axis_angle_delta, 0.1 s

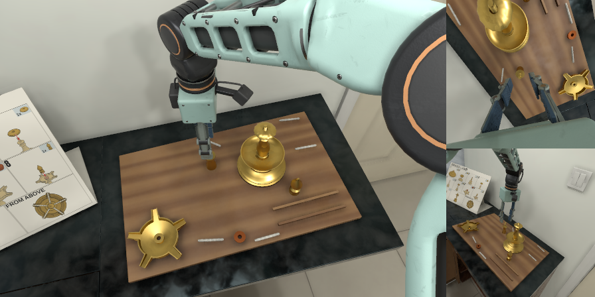R 582 128 124, 0 1 -100, -99 15 0, 46. Base. Camera 206 119 657, 55 -4 -83, -14 -99 -5

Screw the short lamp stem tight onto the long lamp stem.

position: 0.1 -0.1 -0.7; rotation: 0.12 -0.03 -0.99 0.2
base: 0.0 0.0 0.0
